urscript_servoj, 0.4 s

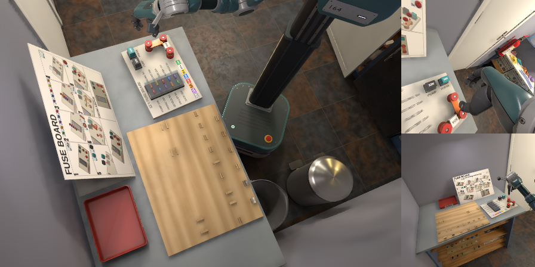R joints -17 16 54 121 -7 -100 52, 191 -564 133, -1 -1 -100, -20 -98 1, 45, tips 15 16 124, 24 77 126, 6 77 125, -10 41 66, -22 39 60. Torso joints 872. Base. Camera 796 -244 1045, -32 -2 -95, -31 95 8
servoj([-0.3021, 0.2828, 0.9352, 2.1171, -0.1166, -1.7513, 0.9073])
rq_move(135)
set_thumb([0.015, 0.016, 0.124])
set_index([0.024, 0.077, 0.126])
set_middle([0.006, 0.077, 0.125])
set_ring([-0.010, 0.041, 0.066])
set_little([-0.022, 0.039, 0.060])
set_torso([0.872])
set_base([0.000, 0.000, 0.0000])

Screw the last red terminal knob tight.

servoj([-0.3868, 0.3289, 1.0455, 2.1988, 0.1358, -1.7067, 0.6788])
rq_move(136)
set_thumb([0.014, 0.016, 0.124])
set_index([0.024, 0.077, 0.125])
set_little([-0.021, 0.039, 0.060])
set_base([0.000, 0.000, 0.0004])
